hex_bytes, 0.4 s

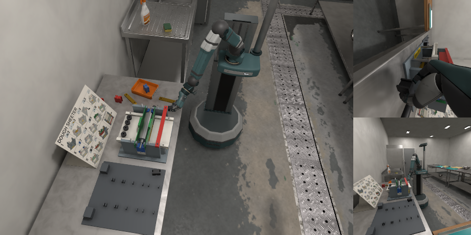R -8 1248 1002, -67 74 7, -11 0 -99, 11, tips 15 28 124, 15 63 125, 7 43 68. Base. Camera 1305, 2 80 59, 100 -2 0

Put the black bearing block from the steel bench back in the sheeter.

4508F55A9800800800FFF8008008008008008008018017D6800800800
